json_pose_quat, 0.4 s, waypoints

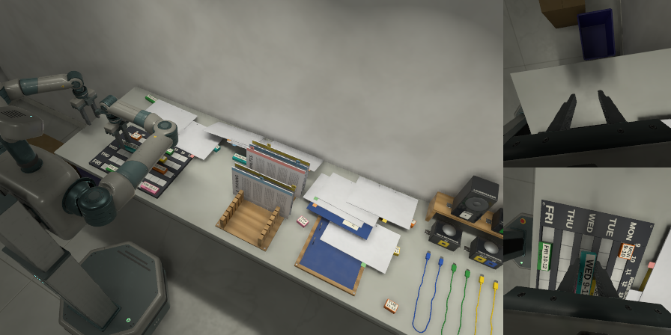R 520 155 87, -1 -1 -100, 100 6 -1, 35. L 572 435 87, -1 0 -100, 100 0 -1, 54. Base. Camera -234 -987 1387, 56 30 -77, 49 -87 2
{"right": {"position": [0.520, 0.155, 0.087], "rotation": [0.001, -0.686, -0.727, 0.005], "gripper": 0.035}, "left": {"position": [0.572, 0.435, 0.087], "rotation": [0.003, -0.705, -0.709, 0.001], "gripper": 0.054}, "base": [0.000, 0.000, 0.000]}

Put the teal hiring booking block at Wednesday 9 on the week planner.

{"right": {"position": [0.510, 0.198, 0.062], "rotation": [0.001, -0.702, -0.712, 0.002], "gripper": 0.025}, "left": {"position": [0.572, 0.434, 0.087], "rotation": [0.004, -0.705, -0.709, 0.000]}, "base": [0.001, 0.000, 0.000]}
